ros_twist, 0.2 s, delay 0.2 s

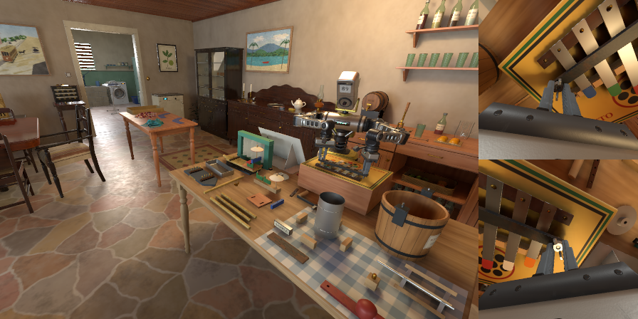R 507 -10 207, 0 0 -100, 38 -92 0, 17. L 571 247 207, 0 1 -100, -91 -42 0, 17. Base. Camera 1896 289 729, -76 -52 -39, -57 82 2

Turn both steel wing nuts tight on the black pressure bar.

right_twist: {linear: {x: -0.001, y: 0.001, z: 0.002}, angular: {x: 0.02, y: -0.03, z: -2.10}}
right_gripper: {position: 0.000}
left_twist: {linear: {x: 0.000, y: 0.000, z: 0.000}, angular: {x: -0.01, y: 0.04, z: -2.07}}
left_gripper: {position: 0.000}
cmd_vel: {linear: {x: 0.000, y: 0.000}, angular: {z: 0.00}}
